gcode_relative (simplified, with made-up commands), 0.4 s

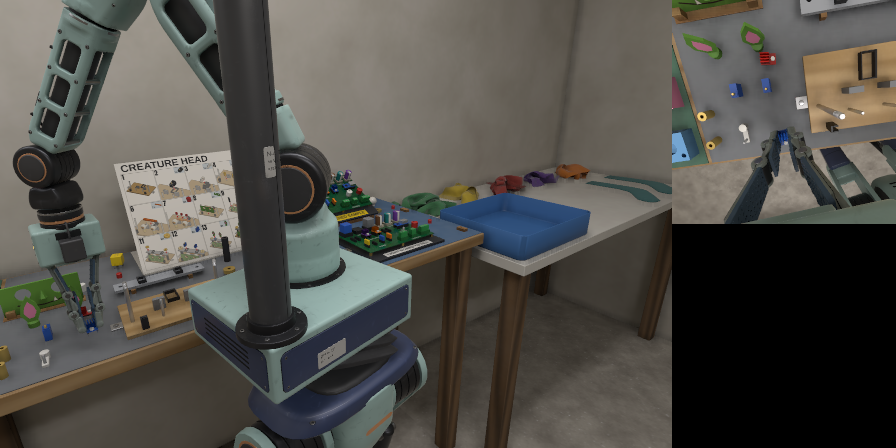R 322 265 61, 1 0 -100, -6 -100 0, 14. Base. Camera -460 376 448, 69 -65 -33, -69 -72 -3

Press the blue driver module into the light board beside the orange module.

G91 G1 X-23.0 Y-80.4 Z86.0 A0.1 B0.2 C-0.5 S0.0
